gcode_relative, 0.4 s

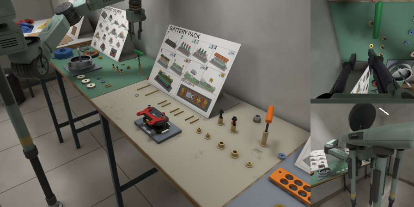R 781 57 177, 0 13 -99, -100 1 1, 33. Base. Camera 98 -1122 572, 47 71 -52, 81 -58 -5

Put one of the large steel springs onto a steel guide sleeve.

G91 G1 X41.8 Y78.5 Z-28.3 A1.8 B0.1 C0.0 S32.5
